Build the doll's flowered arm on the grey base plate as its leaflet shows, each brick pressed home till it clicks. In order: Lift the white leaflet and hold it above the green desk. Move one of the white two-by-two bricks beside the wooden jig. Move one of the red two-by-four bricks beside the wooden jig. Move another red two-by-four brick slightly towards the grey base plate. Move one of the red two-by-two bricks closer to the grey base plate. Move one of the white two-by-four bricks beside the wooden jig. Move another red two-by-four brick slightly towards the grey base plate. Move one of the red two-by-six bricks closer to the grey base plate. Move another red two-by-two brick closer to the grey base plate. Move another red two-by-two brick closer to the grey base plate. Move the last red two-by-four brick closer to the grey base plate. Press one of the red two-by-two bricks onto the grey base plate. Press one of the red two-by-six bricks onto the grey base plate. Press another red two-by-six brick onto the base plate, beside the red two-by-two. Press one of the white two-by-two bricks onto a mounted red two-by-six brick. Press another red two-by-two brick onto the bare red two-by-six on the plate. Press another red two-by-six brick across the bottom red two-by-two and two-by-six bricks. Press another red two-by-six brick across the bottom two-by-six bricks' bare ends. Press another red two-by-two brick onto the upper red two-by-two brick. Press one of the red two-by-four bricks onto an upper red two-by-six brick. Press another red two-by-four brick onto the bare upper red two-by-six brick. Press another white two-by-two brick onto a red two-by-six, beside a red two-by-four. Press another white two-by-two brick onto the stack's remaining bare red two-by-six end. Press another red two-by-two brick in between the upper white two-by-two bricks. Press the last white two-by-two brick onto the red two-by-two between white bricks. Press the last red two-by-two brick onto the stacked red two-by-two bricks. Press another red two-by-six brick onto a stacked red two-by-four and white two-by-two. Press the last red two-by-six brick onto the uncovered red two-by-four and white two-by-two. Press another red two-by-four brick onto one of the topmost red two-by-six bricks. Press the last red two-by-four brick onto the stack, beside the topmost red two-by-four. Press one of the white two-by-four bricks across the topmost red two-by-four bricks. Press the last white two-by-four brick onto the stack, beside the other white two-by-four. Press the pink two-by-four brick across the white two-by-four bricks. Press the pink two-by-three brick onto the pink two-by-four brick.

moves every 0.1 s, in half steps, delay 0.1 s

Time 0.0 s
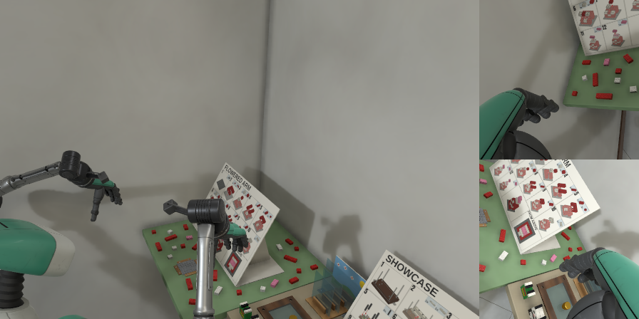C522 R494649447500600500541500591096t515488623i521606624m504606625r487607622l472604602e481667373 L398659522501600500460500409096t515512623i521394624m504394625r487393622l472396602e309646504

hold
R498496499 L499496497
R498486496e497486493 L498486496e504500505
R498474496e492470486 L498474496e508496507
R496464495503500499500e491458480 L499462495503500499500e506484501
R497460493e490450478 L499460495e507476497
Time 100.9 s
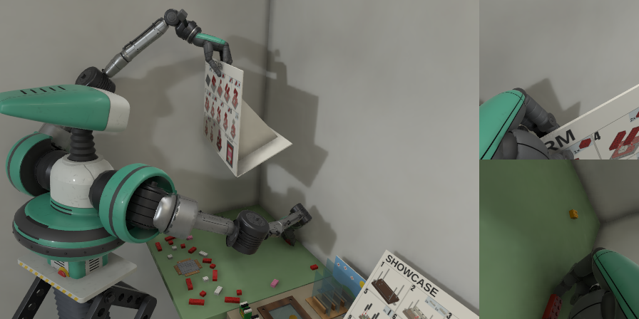C522 R558717565530594518445501584016t514525625i515568626m506544574r490540566l478539559e511648475 L489551552528591471405523479000t515465624i521452625m505454623r488456621l472451609e388567554

Rt502512497i502487497
Rm500500497r500500497l501501497
Rt501509498i501492498m500500497r500500497 Lt503472488r500502498
Rt501507498i501493498m500500497l500500498
R497498501t500505499i500495499m500500497r500500497l500500498
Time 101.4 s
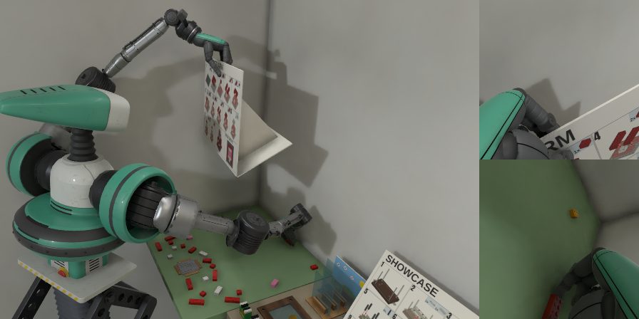C522 R558717565530594518445501584016t515525624i515567625m506544569r490540562l479540556e511648475 L489551552528591471405523479000t515465624i521452625m505454623r488456620l472451609e388567554

R496482500m500500497r500501498l500500498
R490464501t501506499
R458456507500502500500
R420464513
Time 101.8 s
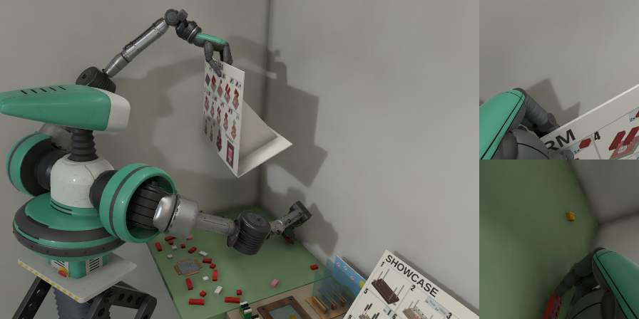C522 R556712565530594518445501584016t515525624i515568626m506544566r491541559l479540554e513646470 L489551552528591471405523479000t515465624i521452625m505454623r488456620l472451609e388567554

R392478517500504500500
R381490519t500507499i501493499r499501500
R377498522501504503500t500508498i501491498r499501499l500501499e504492486
R377500522501504503500t500509498i501490498m500501499r499501498e503494499
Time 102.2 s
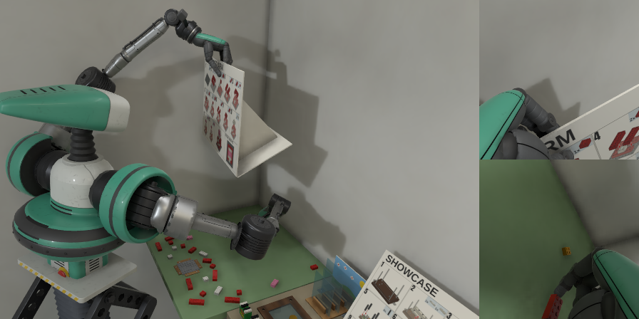C522 R534709569531593518448501585016t515525624i515568626m506544566r490541559l479540554e515644463 L489551552528591471405523479000t515465624i521452625m505454623r488456620l472451609e388566554

R377498522499504502500t501510498i502489498m500501498l500501498
R375500521499504502500t501511498i502488497m500501498r500501498
R377500522t501512498m500500498
R377500522502504501500t501512497l500500499
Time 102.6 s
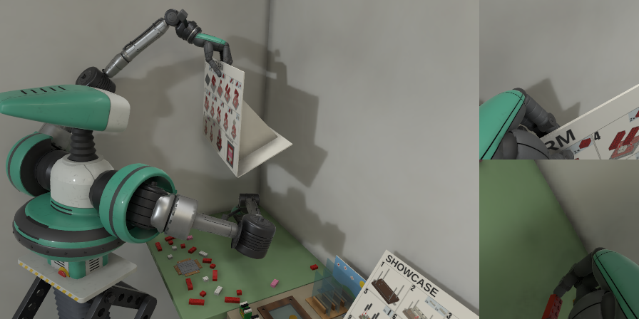C522 R508709574531594516450501587016t515525624i515567626m506545564r490542557l478542552e514646466 L489551552528591471405523479000t515465624i521452625m505454623r488456620l472451609e388567554

R378498520t501511497i501491497r500501499
R378500520500504500500t501510498i501492498
R380500521499504502500t501508498i501492498
R380502521499504502500t501506499i501493499
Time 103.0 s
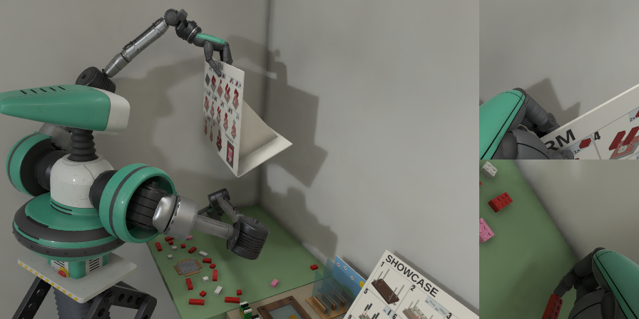C522 R482709579531594516452501588016t515525624i515567625m506545563r490543556l478542551e508653475 L489551552528591471405523479000t515465624i521452625m505454623r488456620l472451609e388567554

R388514519500504500500t501505499i501494499m500500502r500499501l501500501e460532555
R404524517501504498500r500499502l501499502
R434532512t500506499m500500503r500499502
R464534506500502500500r500499502
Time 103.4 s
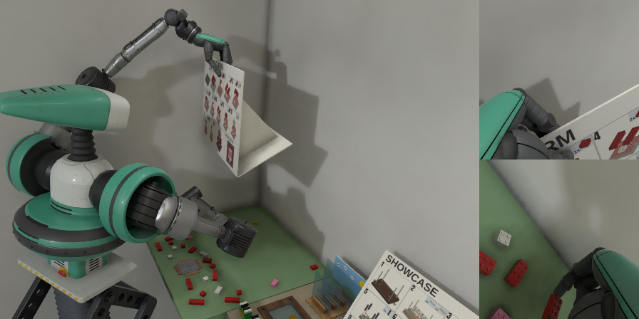C522 R460713583532594515455501589016t515525624i515568626m506545565r490542558l478541552e500659485 L489551552528591471405523479000t515465624i521452625m505454623r488456620l472451609e388566554

R486528503
R496520500
hold
Rt501507499
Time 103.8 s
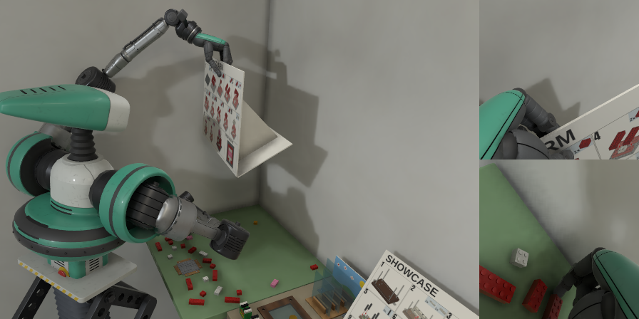C522 R457718584532594515456501590016t514525624i515567626m506544566r490541559l479540553e498662486 L489551552528591471405523479000t515465624i521452625m505454623r488456620l472451609e388566554

Rt502508498i501492498r500501499
Rt502510498i501491498m500500499l500501499
Rt502508498i501493498
Rt500503500i500498500l501500500
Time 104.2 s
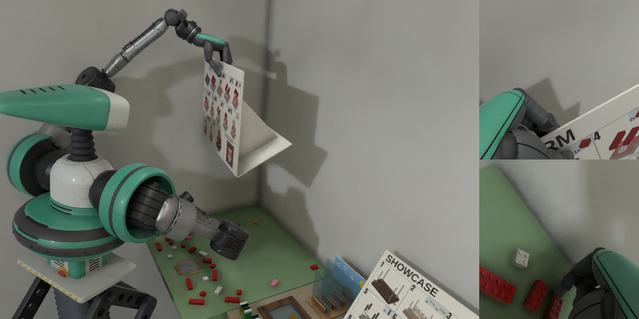C522 R457718584532594515456500590016t514525624i515567625m506544566r490542558l478541553e498662486 L489551552528591471405523479000t515465624i521452625m505454623r488456620l472451609e388566555

Rt500499500i500501500m500500501r500499501l500499501
Rt500498500i500502500
Rt500498500i500502500
Rt501497500i501503500
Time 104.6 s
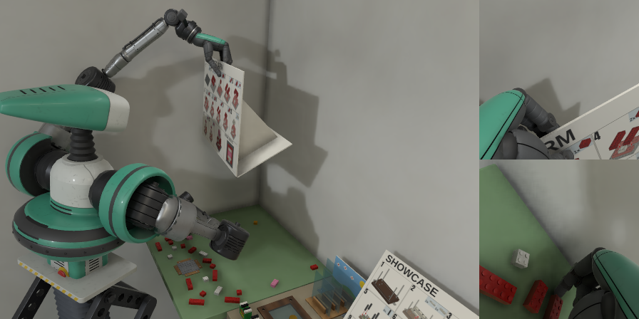C522 R457718584532594515456500590018t513523624i515568625m506544566r490541559l478540553e498662486 L489551552528591471405523479000t516465624i521452625m505454623r488456620l472451609e388566555

Rt501496500i501505500
Rt501495500
Ri500505501
Rt501496501i500505501
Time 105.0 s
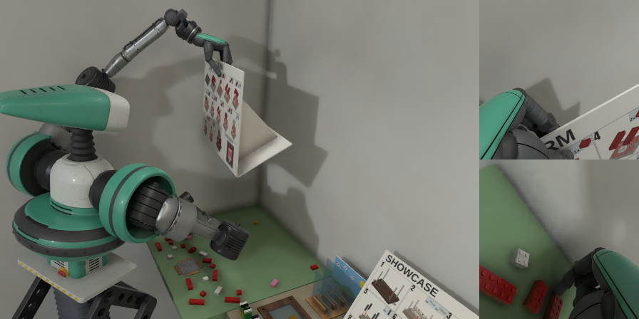C522 R457718584532594515456500590022t513520624i516571625m506544566r490541559l478540553e498662485 L489551552528591471405523479000t516465624i521452625m505454623r488456620l472451609e388566555

R501500498
R501486494499504502500
R500466484498508503500
R497450451497522510500t501502500i499500500m500499503r500500502l501500502
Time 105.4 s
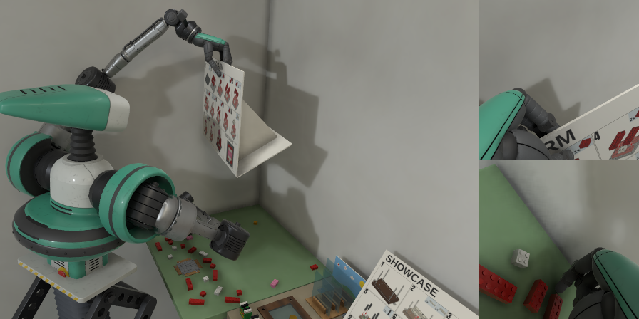C522 R457716583531594514457500591028t514517625i516575626m506545566r490541559l478540553e499661484 L489551552528591471405523479000t516465624i521452625m505454623r488456620l472451609e388566554

R493450419494538517500t501503500i500498500m500499505l501498503
R492464397494548522500i500498500m500500505l501498503e518508439 Lr501501500
R486478391493554524500t500502500m500500504r500500502l500499503e510514436
R458490407495558520500e483532466
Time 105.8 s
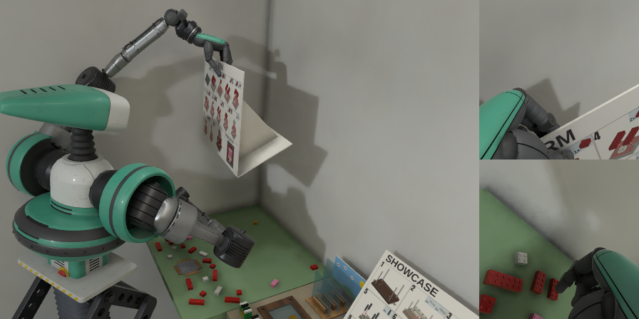C522 R455707566521598504484499599024t515520625i515573626m506544571r490541561l479538556e502663472 L489551552528591471405523479000t516465624i521452625m505454623r488456620l472451609e388566554

R429492427499560518500m500500502r500500502e457550498
R437486427500556519500r500500502l500500502e460546490 Lr500501500
R461484418502548520500m500500501e475532464
R485498432505534515500m500500501r500500502e489518456
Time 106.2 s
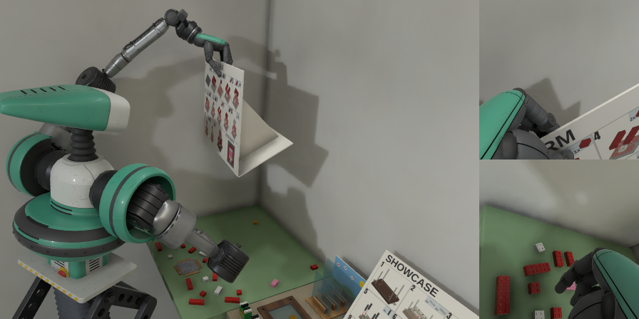C522 R443705548507600499525499597023t515520625i515573626m506544574r490541564l478538559e496671467 L489551553528591471405523479000t516465624i521452625m505454623r489455621l472451609e388566554

R495514457505518508500
R498514480501508503500r500499501l501501500
R499506495499502502500r500499501
hold
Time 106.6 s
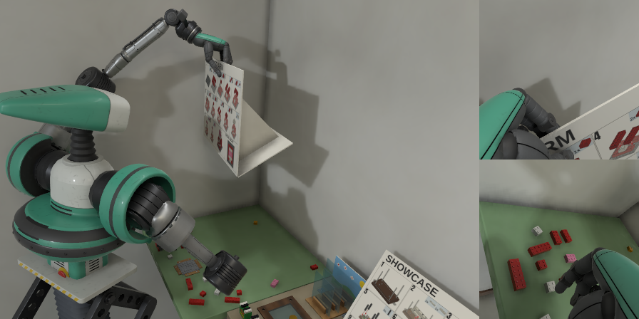C522 R441706540502600502537498593023t515520625i515573626m506543574r490541566l479539559e496673462 L489551552528591471405523479000t516465624i521452625m505454623r488455621l472451609e388567554

hold
L503514502499500506500t502474490i497522488
L507534504497498512500t501477491i497520489
L515558507496496519500t501479492i498518490m500509493
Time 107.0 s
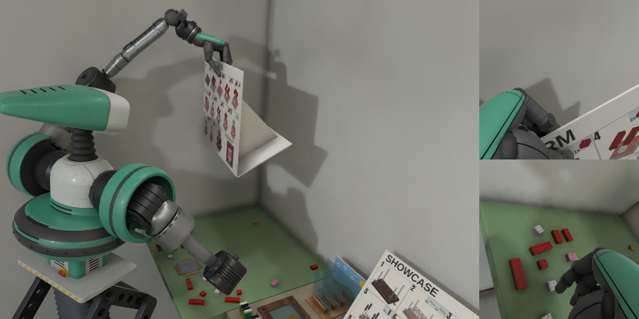C522 R441706541501600501537498593023t515520625i515573626m506543574r490540566l479539559e496673462 L489553553525592470404519479000t515465624i521452625m505454623r488455621l472451609e390568554

L514572511496496523500t501480492i498517491m500508494
L516582512494496525500t501480493i498516492
L516582512494496525500t501481494m500508495
L516582512496494523500t501482494i499515492
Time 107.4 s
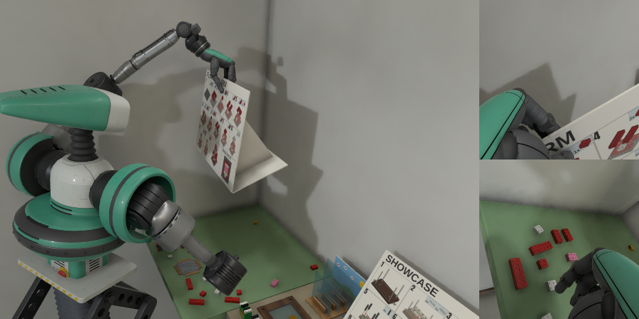C522 R441706541501600501537498593023t515520625i515573626m506543574r490540566l479539559e496673462 L492569555511594467403502475000t515466624i521452625m506454622r488456621l472451609e395573555

L517582510497494521500m500507496r500500499e520526502
L517584510496496519500i499514493m501504498e520524505
L516582512494496517500m502503498e519530504
L514584511495496516500t502482494e518532509
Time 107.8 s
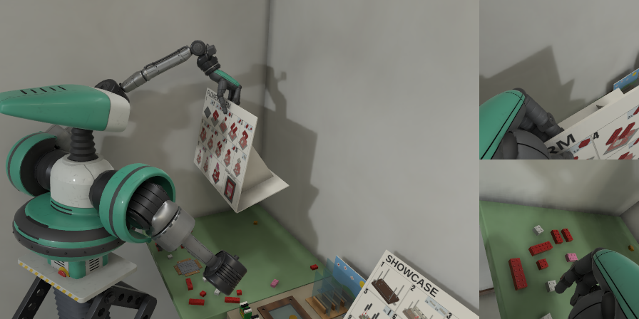C522 R441706541501600501537498593023t515520625i515573626m506543574r490540566l479539559e496672462 L496587557498593464405487472000t515466624i520452624m503454623r488455620l472451609e400579556

L514584511496494514500m501505497r500499500e520532510
L514582511496494514500i499513494m500507496e519534507
L514582511497496512500e523532504
L514582511498496511500m501505497
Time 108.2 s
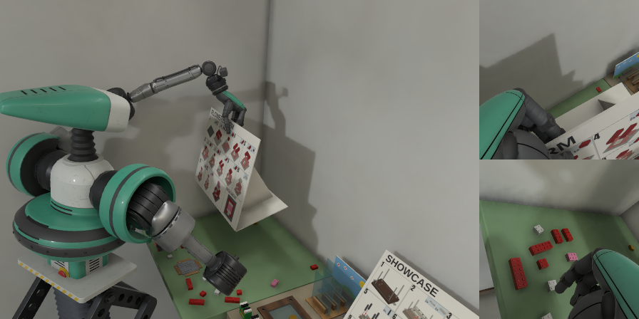C522 R441706541501600501537498593023t515520625i515573626m506543574r490540566l479539559e496672462 L499606560489591460408476469000t515466624i522453624m503454623r488454620l472451609e404586558

L514584511498496508500i497511495m502503498
L514582511499494506500
L513582510499496506500i496509496m501506497
L509582508499498506500
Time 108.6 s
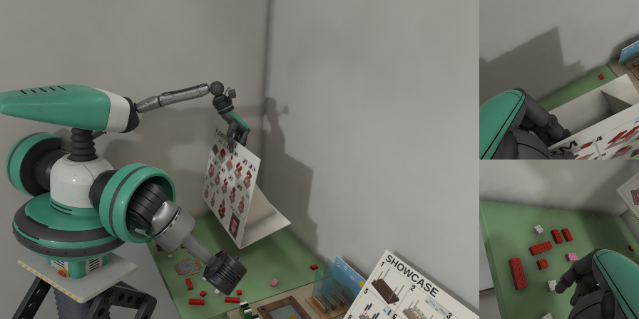C522 R441706541501600501537498593023t515520625i515573626m506543574r490540566l479539559e496672462 L502624562485590458411470466000t515467624i525455624m505453623r488452621l472451609e407594560

L507578504497498505500i495508496m500507496
L505560503498498503500
L503544502
L502528501501500503500t503482494i498511494
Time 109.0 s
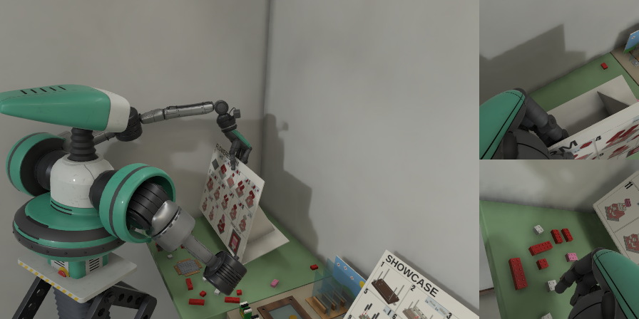C522 R441706541501600501537498593023t515520625i515573626m506543574r490540566l479539559e496672462 L504639563482588456412466466000t515466624i521453624m504454623r488453621l472451609e408601562

L500516500
L500506500
hold
hold
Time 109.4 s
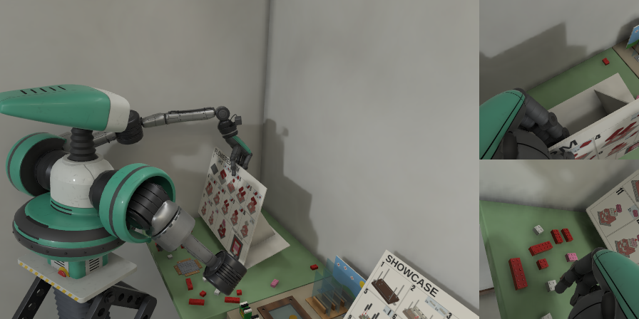C522 R441706541501600501537498593023t515520625i515573626m506543574r490540566l479539559e496672462 L504643563481588457413465466000t515467624i523454624m504454623r488453621l472451609e409602561

hold
hold
hold
hold
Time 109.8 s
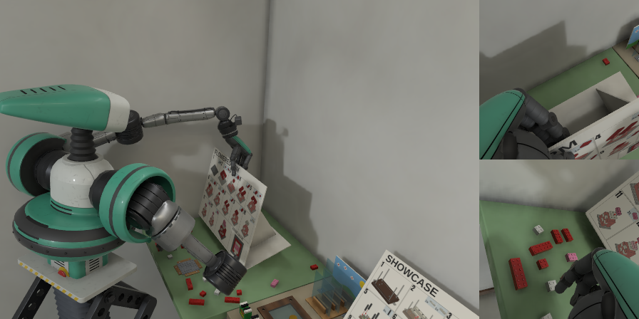C522 R441706541501600501537498593023t515520625i515573626m506543574r490540566l479539559e496672462 L504643563481588457413465466000t516467624i523454624m504454623r488454620l472451609e409602561

L498496499
hold
hold
hold
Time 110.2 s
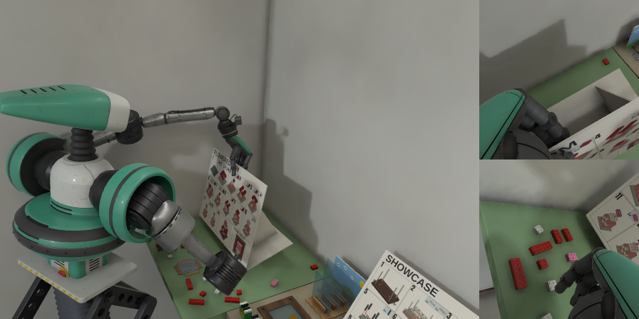C522 R441706541501600501537498593023t515520625i515573626m506543574r490540566l479539559e496672462 L504643563481588457413465466000t516467624i523454624m504454623r488454621l472451609e408602562

hold
hold
hold
hold
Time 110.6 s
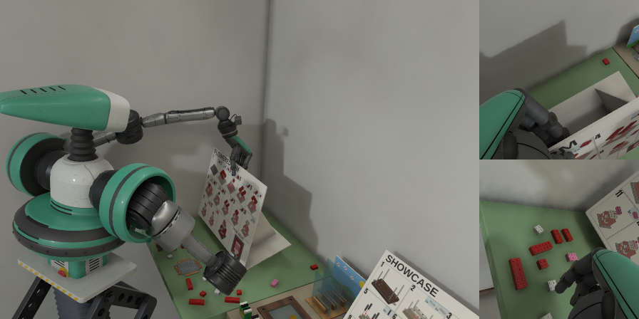C522 R441706541501600501537498593023t515520625i515573626m506543574r490540566l479539559e496672462 L504643563481588457413465466000t516467624i523454624m504454623r488454620l472451609e408602562

hold
L494512494497498505500
L491526492495496509500
L495534490495496509500
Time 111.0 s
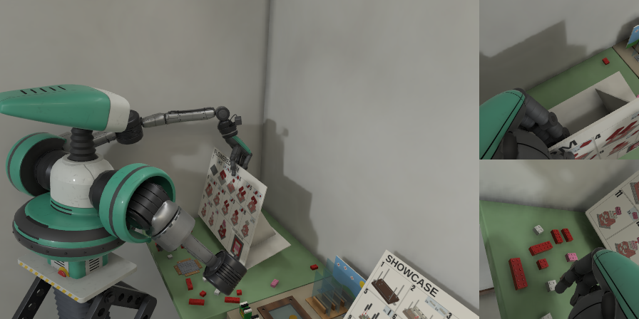C522 R441706541501600501537498593023t515520625i515573626m506543574r490540566l479539559e496672462 L503645563480587455414462466000t516467624i523454624m504454623r488454620l472451609e409604562

L501530491497496505500e507526500
L511526493500498500500e505524496
Re499500502 L520522494504500493500e507516497
L526518499506500487500t503481493e504508498
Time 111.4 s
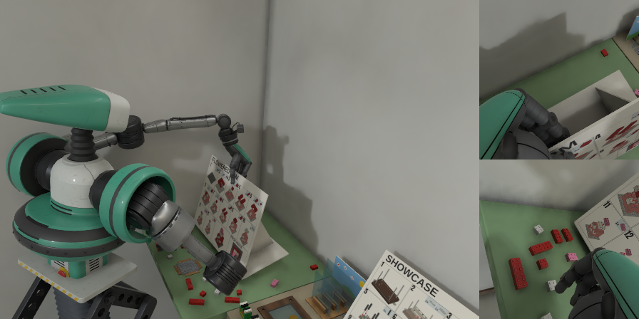C522 R441707541501600501537499593023t515520625i515573626m506543574r490540566l479539559e496673462 L504651561479586454415460464000t516467624i523454624m504454623r488454620l472451609e410608561

L529514506507500485500e499508497
Re500500500 L526516511508500484500e502514501
L528516512506500483500e501512503
L528516512506500483500e499510502
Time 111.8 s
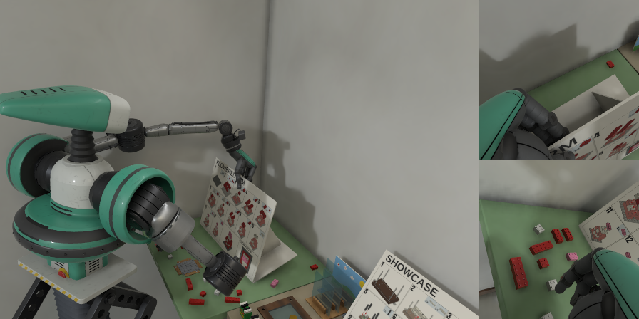C522 R441706541501600501537498593023t515520625i515573626m506543574r490540566l479539559e496672462 L511655563489590458412472463000t516466624i523453624m504455622r488454620l472451609e411610561

L528518512507500485500
L525516513507500485500
L523514512507498485500
L514510508504498489500i496514494
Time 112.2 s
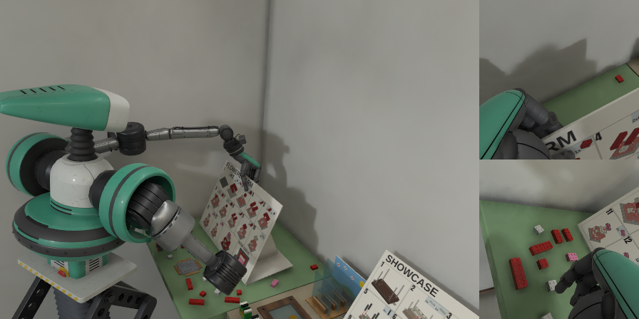C522 R441706541501600501537498593023t515520625i515573626m506543574r490540566l479539559e496672462 L517659566499593462409483462000t517466624i524452625m504454623r488454620l472451609e411613560

hold
hold
L498500499500500500500
Lt501482494i500513494
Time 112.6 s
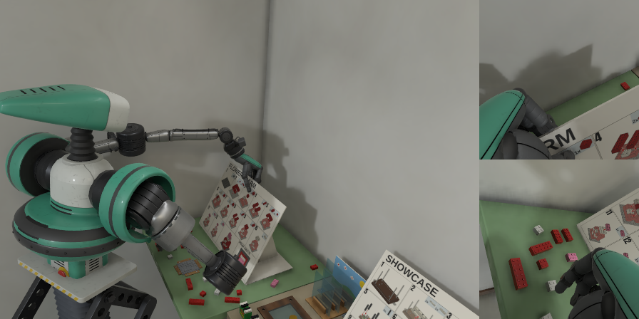C522 R441706541501600501537498593023t515520625i515573626m506543574r490540566l479539559e496672462 L518659566502593463409486461000t516466624i519452625m504454623r488454620l472451609e411613561

L500502500t501486496i500510496m500504497
L500500500t500495499i499503499m500501499
L499498497t499500500i497500500m500499500r500499500
L499496497t500501500i499499500m500499500r500498500l500498500
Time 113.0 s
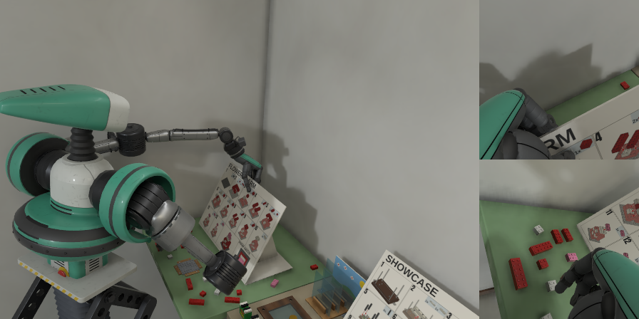C522 R441706541501600501537498593023t515520625i515573626m506543574r490540566l479539559e496672462 L518659566501593463409486461000t516467624i519451625m504454623r488454620l472451609e411613561

L500492500t500502500i499499500m500498500r500497500l500497500
L503478502t500502500i499498500m500498500r500497500l500496500
L505458503t500504500i500491501m500492501r500492501l500493500
L501432498t500509499i501479499m500484502r500487501l499484500
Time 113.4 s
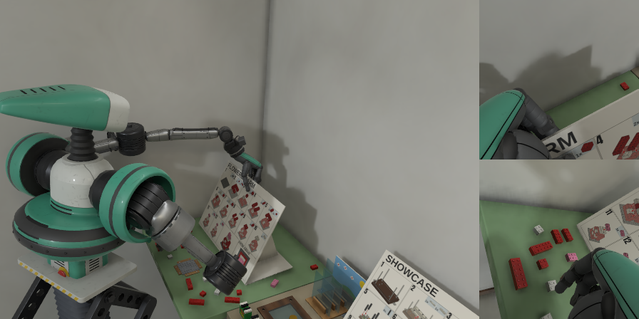C522 R441706541501600501537498593023t515520625i515573626m506543574r490540566l479539559e496672462 L518656566502593463409486461005t516471625i518451625m504451623r488451620l472447609e412612560

L491412495t500514499i501471497m500479502r500483501l500483500
L480396490t499514500i503468493r499481501l500482500
Re502500501 L469388489t499508500i502485499m500487500l500487500e479440508
L468386488499500502500t500502500i501499502m500492500r499490500l500491500e480440502
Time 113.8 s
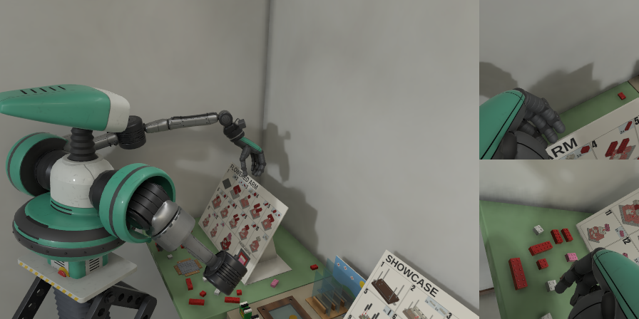C522 R441706541501600501537498593023t515520625i515573626m506543574r490540566l479539559e496672462 L516637565502593463409487461046t515485624i520418622m504430625r488430622l472427609e409601560

L469386486t500497500i500507503e484442492
L470386484500502500500
L469386486501502498500
L472398488500500496500
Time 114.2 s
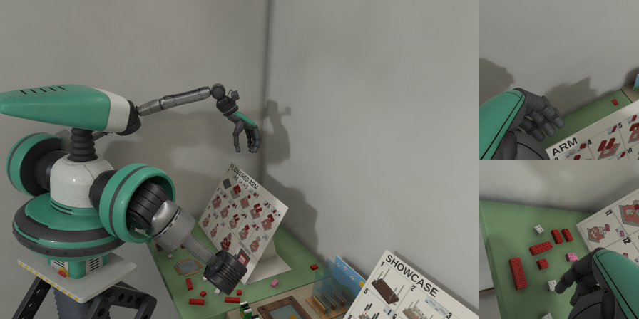C522 R441706541501600501537498593023t515520625i515573626m506543574r490540566l479539559e496672462 L509613562502593464409487462046t515483624i521423625m504423625r487423622l472420609e406590559

L477414488500500496500
L482438491502500497500
L488458493
L495478497
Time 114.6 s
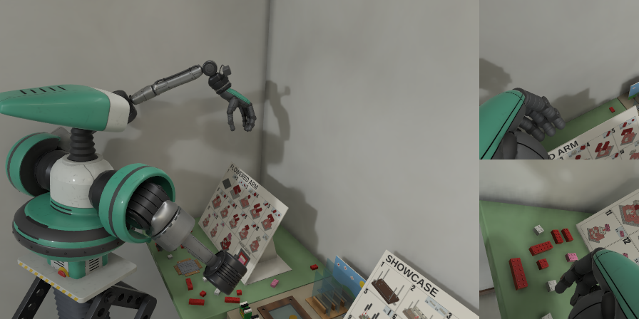C522 R441706541501600501537498593023t515520625i515573626m506543574r490540566l479539559e496672462 L505596560505594465408490461045t515483624i521423625m504423625r487423622l472420609e403584557

hold
hold
hold
hold
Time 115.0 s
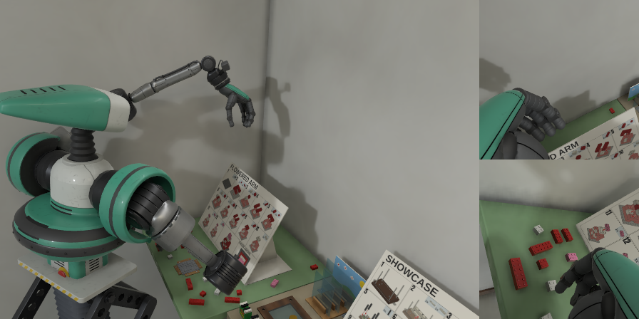C522 R441706541501600501537498593023t515520625i515573626m506543574r490540566l479539559e496672462 L504594559505594465408490461045t515483624i521423625m504423625r487423622l472420609e404584556

hold
L500500500
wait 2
L500500500 B496501500
B485503501
B469506502
B456508503
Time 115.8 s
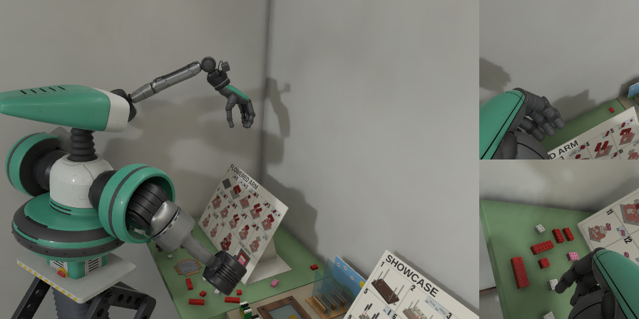C522 R439707539501600501537499593023t515520625i515573626m506543574r490540566l479539559e491672458 L503596558504593464408489461045t515483624i521423625m504423625r487423622l472420609e399584551

B448510503
B448510503
B454509503
B467507503
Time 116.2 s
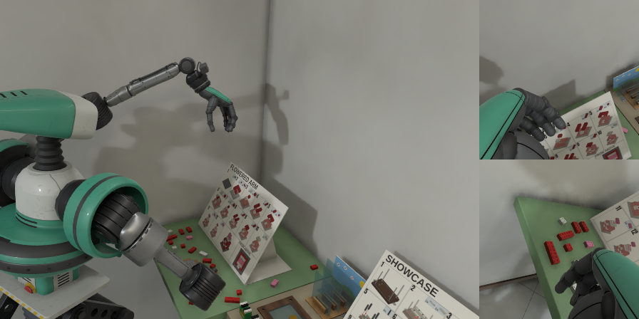C522 R422706521502600502536498593023t515520625i515573626m506543574r490540566l479539559e477672443 L485594540506594465409491460045t515483624i521423625m504423625r487423622l472420609e384584536

B483504501
hold
hold
hold
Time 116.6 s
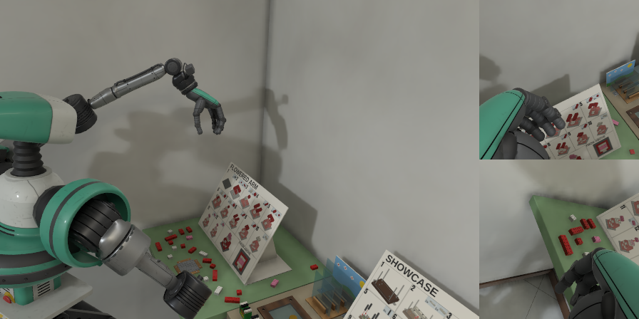C522 R418706518501600501536498593023t515520625i515573626m506543574r490540566l479539559e474672440 L481594537505594465409490460045t515483624i521423625m504423625r487423622l472420609e380584533

hold
hold
hold
hold
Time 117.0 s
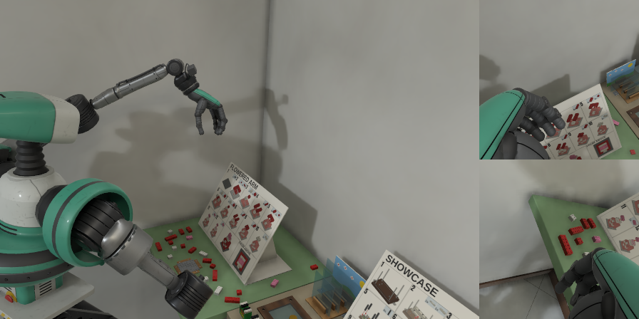C522 R418706517501600501536498593023t515520625i515573626m506543574r490540566l479539559e474672440 L480594537505594465409490460045t515483624i521423625m504423625r487423622l472420609e380584533

hold
hold
hold
Re494506494
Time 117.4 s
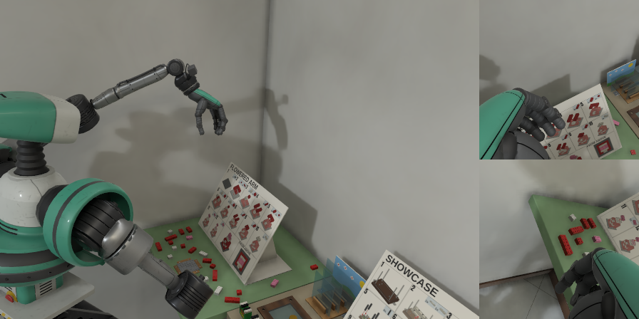C522 R418706518501600501536498593023t515520625i515573626m506543574r490540566l479539559e474672440 L481595538505593465409490460045t515483624i521423625m504423625r487423622l472420609e380584533

Re477522479
Re461536467
R502500501e450540463
R502498501e444538462
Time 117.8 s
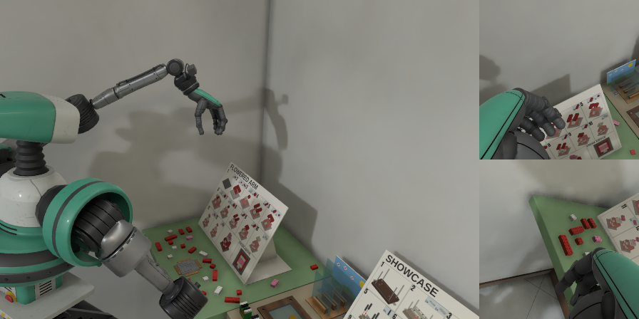C522 R418706518501600501535499593023t515520625i515573626m506543574r490540566l479539559e467679434 L481595538505593465409490460045t515483624i521423625m504423625r487423622l472420609e380584533

Re439536461
Re437534462
R502500501501502498500e431530463
Re427526466
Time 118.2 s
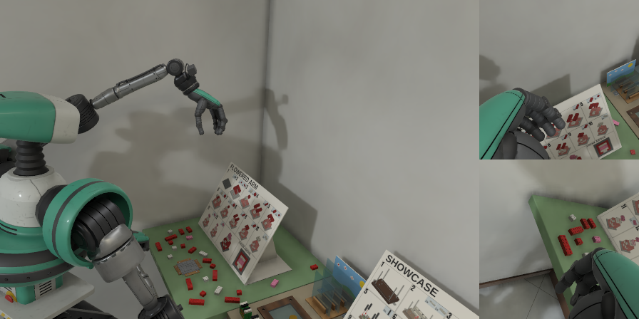C522 R418706518501600501535499594023t515520625i515573626m506543574r490540566l479539559e453686427 L481595537505593465409490460045t515483624i521423625m504423625r487423622l472420609e380584533

R503500499e445518474
hold
hold
hold
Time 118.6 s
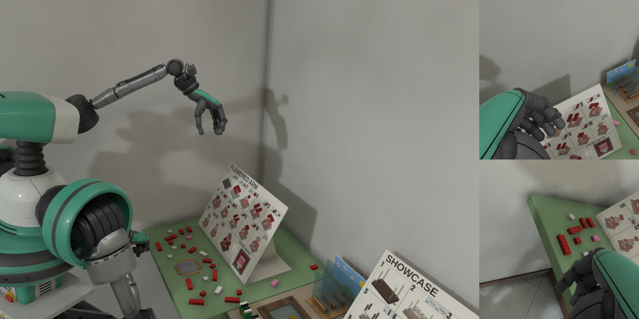C522 R418706518501600501536499593023t515520625i515573626m506543574r490540566l479539559e446688423 L481595537505593465409490460045t515483624i521423625m504423625r487423622l472420609e380584533

hold
R508492510500508500500t500503500i499497500
R523486523500518500500t500506500i499494500
R545490546502530501500t500506500i500494500
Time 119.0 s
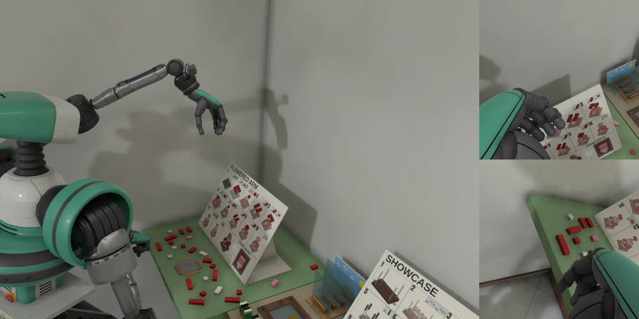C522 R419705519501600501539499592021t515522625i515572626m506543574r490540566l479539559e445689426 L481594537505594465409490460045t515483624i521423625m504423625r487423622l472420609e380584533

R565498563500540500500t500503500
R578504575499548502500t501506499i501493499m500500499r500500499
R582508582499552502500t500503500i500497500m499500500r499500500e498496585
R585510584500554500500t500504499i500495499m500500499e513486592
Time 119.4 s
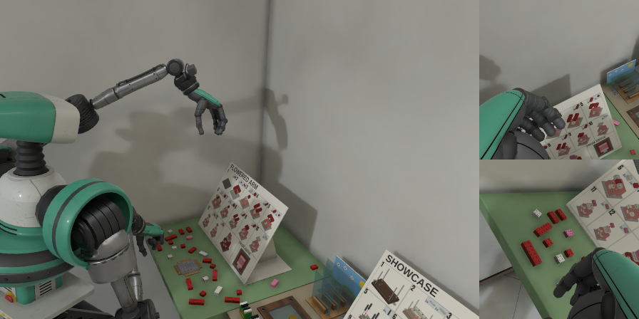C522 R433706533500600500565499576011t515528624i516565625m506543574r490540566l479539559e441690441 L481595537505594465409490460045t515483624i521423625m504423625r487423622l472420609e380584533

R586510582501554498500t499500500i500501500m500500501e506482590
R577512574503548499500t500499500
R565514563503542499500
R544518543500530500500
